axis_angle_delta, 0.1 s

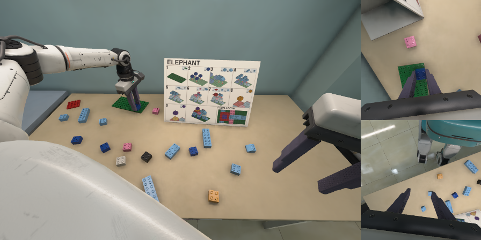R 350 -120 233, 0 0 -100, 0 100 0, 70. L 494 523 34, 0 0 -100, -98 -21 0, 30. Base. Head 30 47. Camera 139 40 503, 60 34 -73, 50 -87 0

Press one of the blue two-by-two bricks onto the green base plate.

left position: 0.0 0.0 -0.4; rotation: -0.62 -0.78 -0.05 0.1; gripper: 0.0
base: 0.0 0.0 0.0
